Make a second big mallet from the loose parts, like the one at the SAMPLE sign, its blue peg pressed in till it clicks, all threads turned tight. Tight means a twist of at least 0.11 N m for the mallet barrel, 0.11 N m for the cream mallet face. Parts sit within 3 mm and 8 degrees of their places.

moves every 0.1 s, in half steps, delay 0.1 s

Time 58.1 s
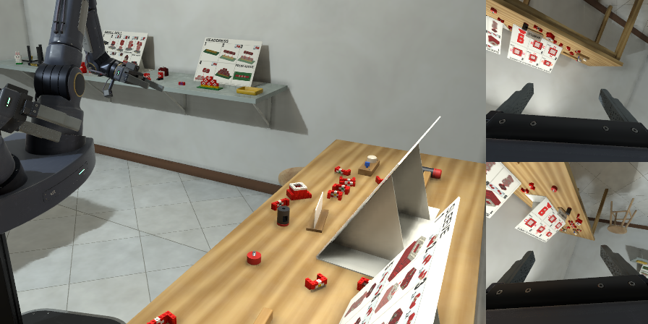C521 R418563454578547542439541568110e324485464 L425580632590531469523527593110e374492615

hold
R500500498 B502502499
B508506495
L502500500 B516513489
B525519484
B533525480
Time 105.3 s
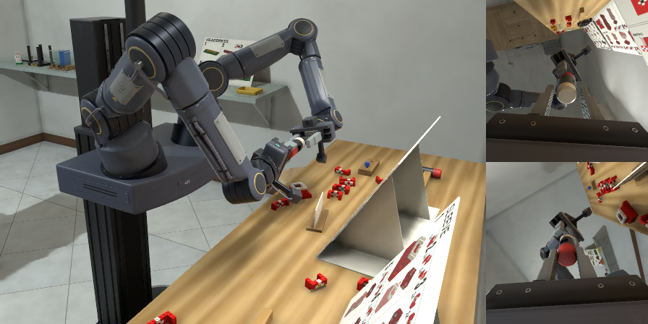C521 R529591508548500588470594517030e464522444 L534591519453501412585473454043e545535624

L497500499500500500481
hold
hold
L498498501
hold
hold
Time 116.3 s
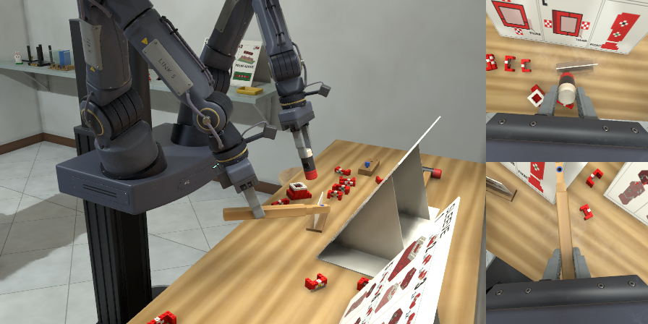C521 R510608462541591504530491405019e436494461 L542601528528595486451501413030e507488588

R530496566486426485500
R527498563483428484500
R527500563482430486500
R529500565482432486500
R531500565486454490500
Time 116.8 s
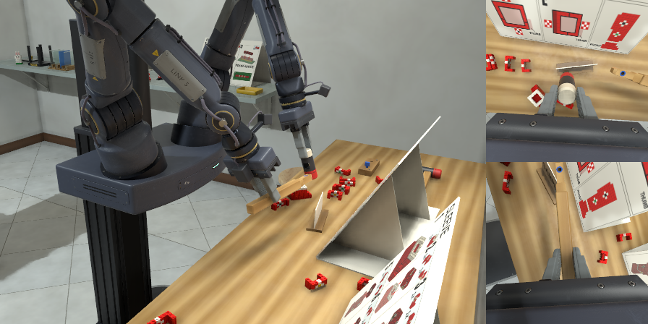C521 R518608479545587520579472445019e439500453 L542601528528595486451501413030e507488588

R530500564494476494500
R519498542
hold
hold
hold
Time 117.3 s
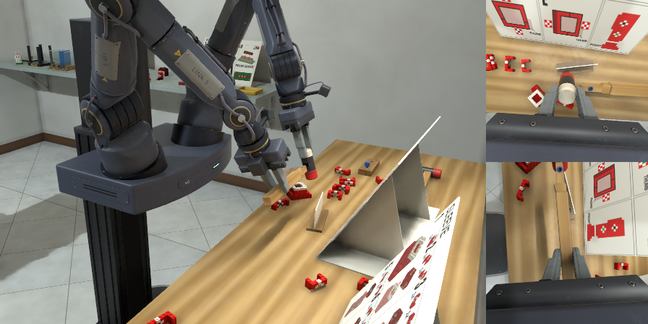C521 R522608488545587522583469454019e445500455 L542601528528595486451501413030e507488588

hold
hold
R500498504
R501500509501500497500
R503500512502498496500
R503500512
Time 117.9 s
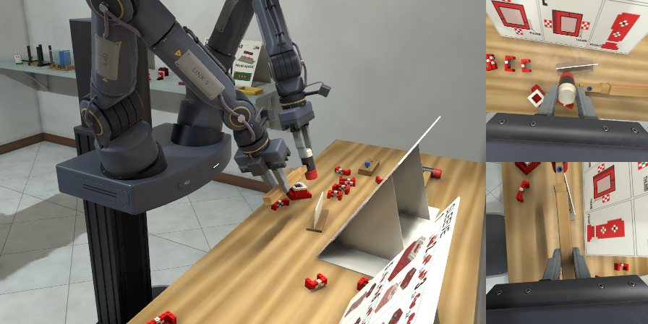C521 R523608489546586523583468455019e446500456 L542601528528595486451501413030e507488588

R505498511
R504498514
R504498514
R503498512
R505498511
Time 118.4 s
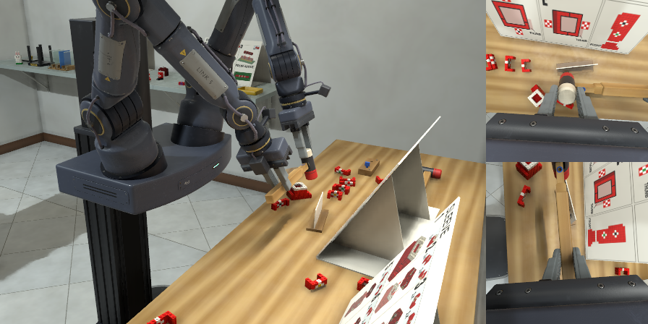C521 R524608492546586523583468455019e448500458 L542601528528595486451501413030e507488588

R506498513
R505498511
R505498511
R503498512
R503498512
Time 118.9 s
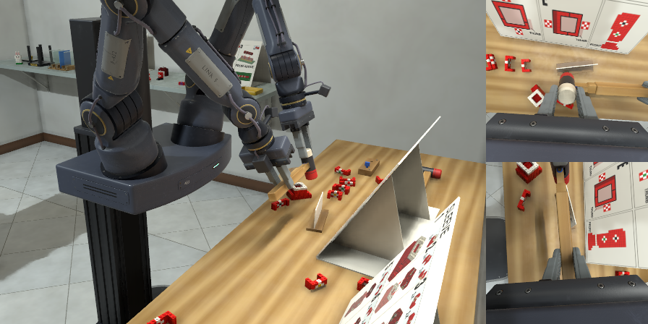C521 R526608494546586523583468455019e451499460 L542601528528595486451501413030e507488588

R504498514
R506498513
R505498511
R503498512
R503498512
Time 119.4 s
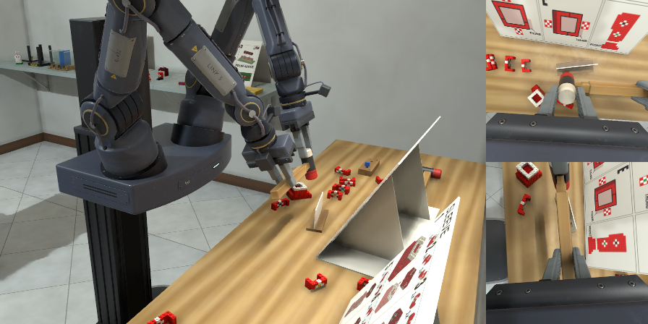C521 R527608497546586523583468455019e453498462 L542601528528595486451501413030e507488588

R504498514
R506498513
R505498511
R503498512
R503498512
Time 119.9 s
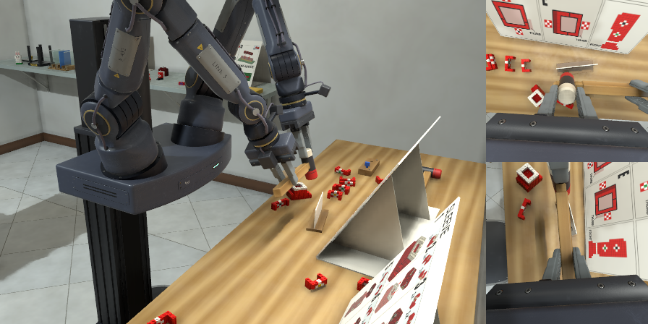C521 R529608500546586523583468455019e455498465 L542601528528595486451501413030e507488588

R503498512
R505498511
R503498512
R503498512
R502498511
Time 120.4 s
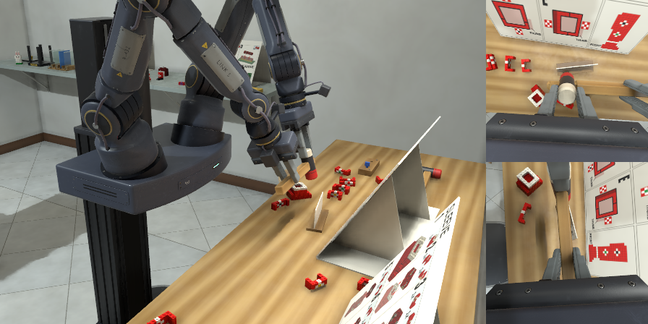C521 R530608502546586523583468454019e457497467 L542601529528595486451501413030e507488588

R500498504
R498498501
hold
hold
L497498499500500500520
hold
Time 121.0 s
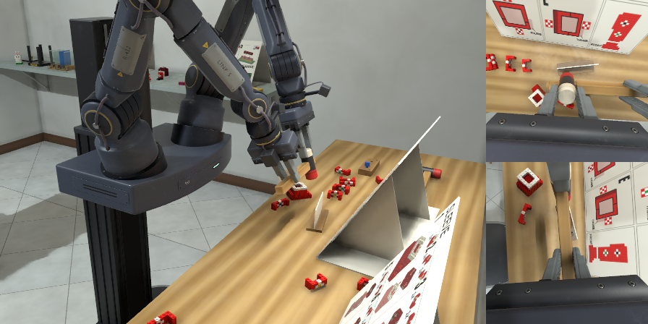C521 R530608502546586523583468455019e457498467 L542601529528595486451502413030e507488587

hold
hold
hold
hold
R498500501502500499500
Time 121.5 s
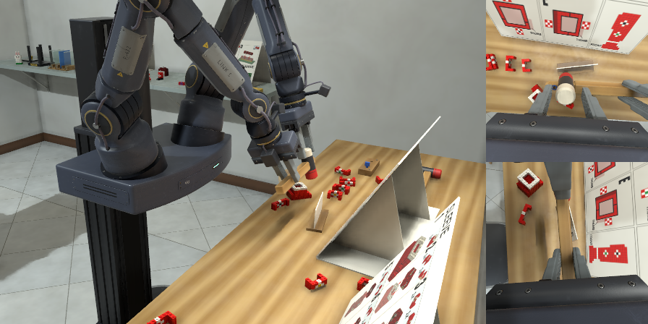C521 R530608503546586523583468455019e457498467 L542601528528595486451502413050e507488587

R500512500508498502500 L495482510498498501500
R502526499518496503500 L494460520497494502500
R494536487525496506500 L513466544492482510500
R479538470527496509500 L541492566486468518500
R465532451522496510500 L563516579483460522500
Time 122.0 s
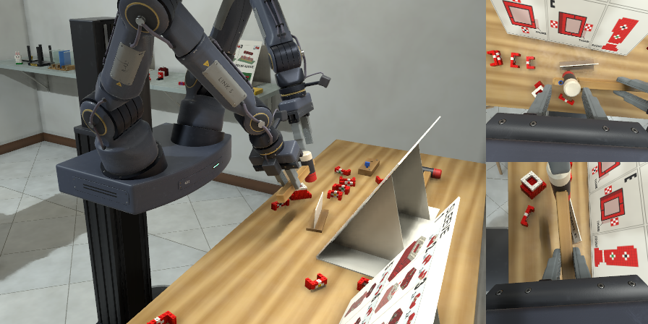C521 R529614501542584535586477453019e456512448 L544596535524596484459495409050e504487598

R450526439518498510500 L571526583484456524500
R442522433512500509500 L572530582485454526500
R439520432509500511500 L575532583486454527500
R440520434507500512500 L573532579488456526500
R443524434507500512500 L574532581490456525500
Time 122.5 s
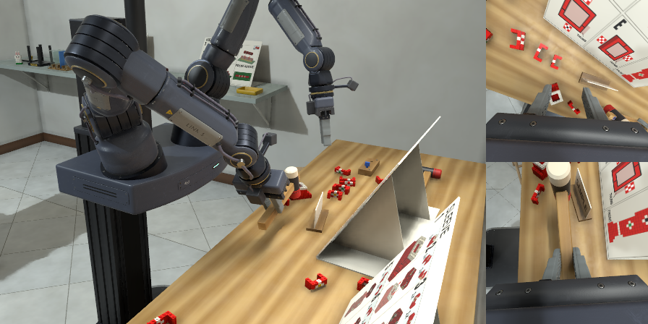C521 R516620484533582547588491453019e438526432 L562603556509597478501477403050e514493606

R450532442498500513500 L572532582491456527500
R463540459489500516500 L571530580492456529500
R477542479482500516500 L574530581494456528500
R491536494481500512500 L573532579496458528500
R498526501485500507500 L570532579496458528500
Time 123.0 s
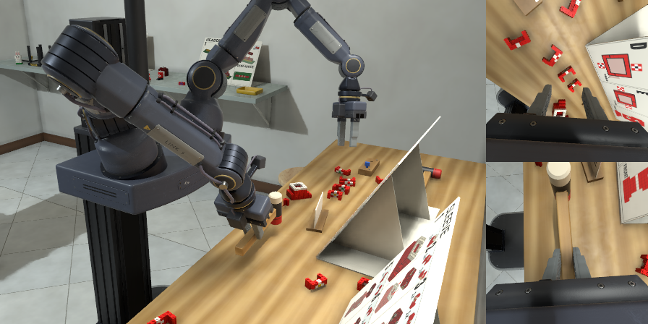C521 R507630473522589541588500453019e439525432 L582611577495596471546477414050e530505610

R498518501 L570534579497456530500
R500510504 L568542578500456531500
R501504506 L562548570502460529500
L552546562501464525500
R499500503 L540538548500472519500
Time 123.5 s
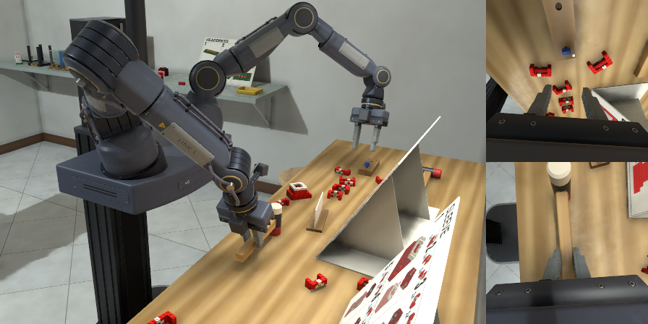C521 R507634474521591537588499453019e442526433 L600622597480592466579494438050e546529613

L522522528500484512500
hold
L500500500
hold
hold
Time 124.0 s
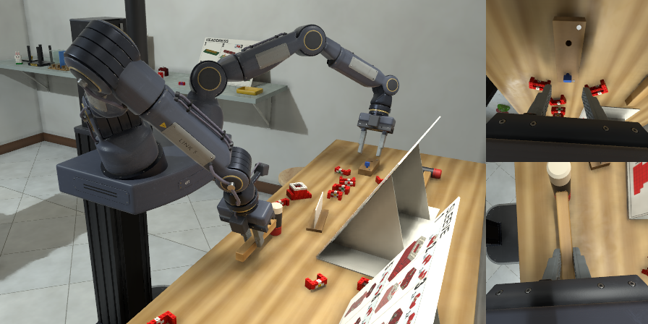C521 R507634474521591537588499453019e443525433 L604627602477590464585500447050e549537614

L498514501502492499490
L498530501502488499500
L498534501502490499500
L498528501
L498522501
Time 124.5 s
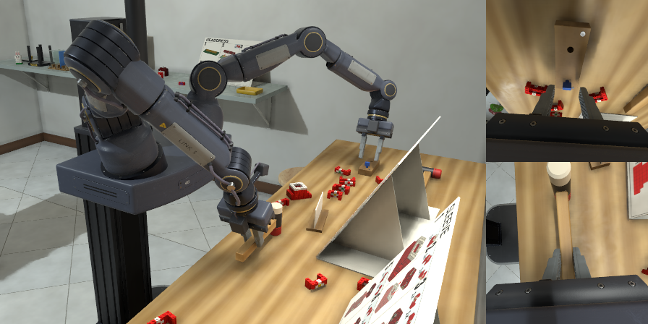C521 R507634474521591537588499453019e443525433 L604633602480591463588500452040e550539614

L498520501
L500510500
hold
L497498499
hold
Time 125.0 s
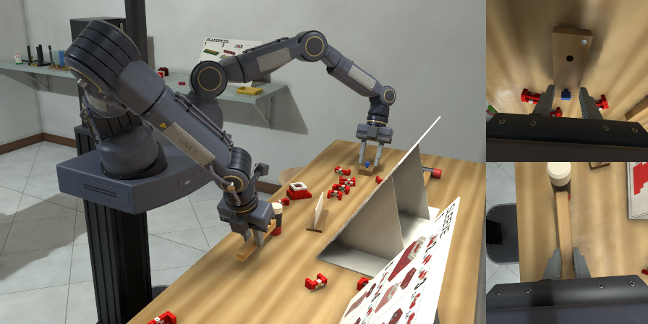C521 R507634474521591537588499453019e443525433 L604636602480591463588500452040e550541614

L497498499500500500460
hold
hold
hold
hold
hold
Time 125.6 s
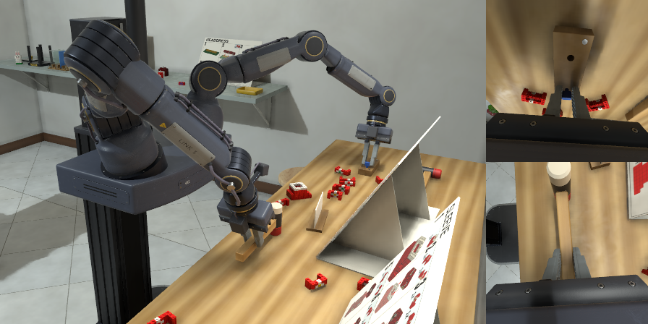C521 R507634474521591537588499453019e443525433 L604636602480591463588500452015e550541614

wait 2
L500494500
L500488500
L500480500
L500466500
L497448499
L492432495
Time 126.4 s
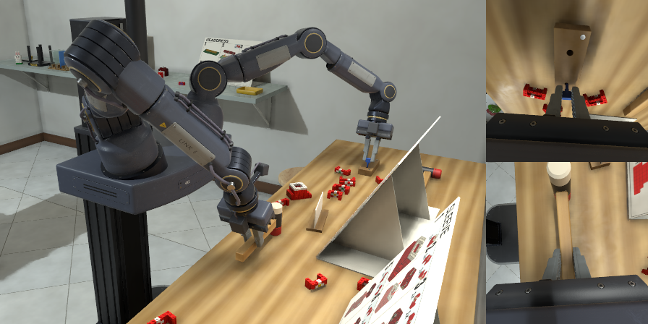C521 R507634474521591537588499453019e443525433 L605630602480591463588500452015e549537614

L477422479
L458428455e462422493
L437452429500500500500
L421478410
L414494403
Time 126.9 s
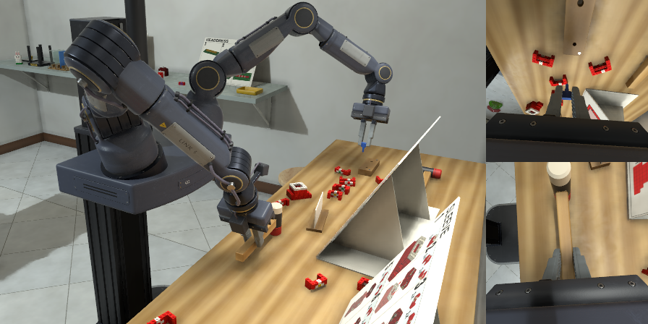C521 R507634474521591537588499453019e443525433 L593616588480591463588500452015e540517611

L413498401
L414498403
L413498401
L416498404
L415500402
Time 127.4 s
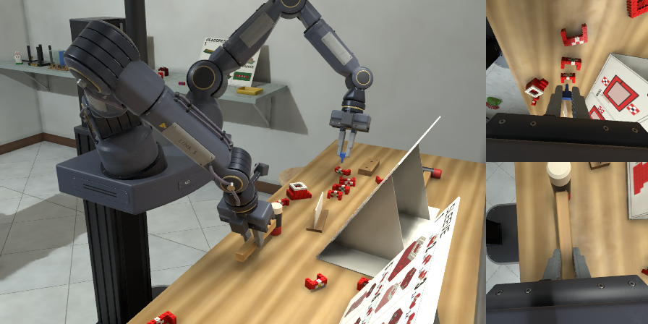C521 R507634474521591537588499453019e443525433 L570616562480591464588500452015e531505603

L415498402
L414498403497498499500
L414498403
L415498405
L413498401
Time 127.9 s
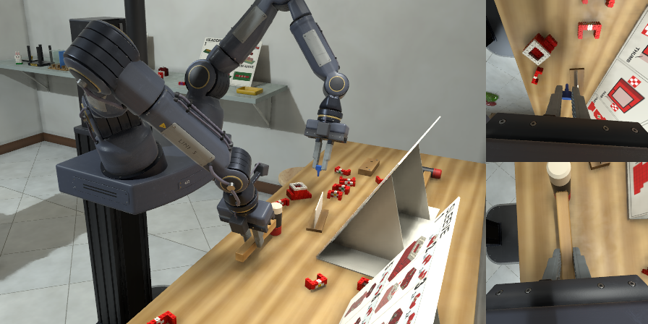C521 R507634474521591537588499453019e443525433 L548616536481591463588499453015e526500592

L414500400
L413502401
L420506409
L438518423
L460530443
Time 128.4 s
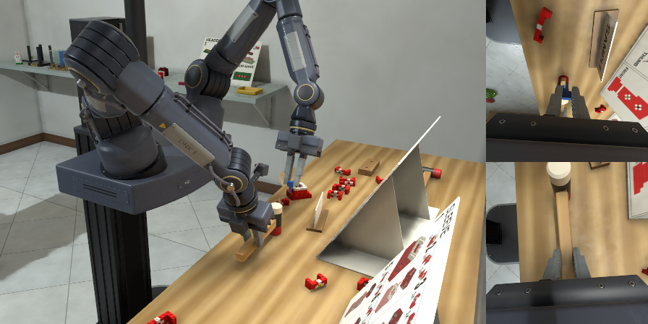C521 R507634474521591537588499453019e443525433 L528618511481591463588499453015e523500575

L481524469
L495508492
hold
hold
hold
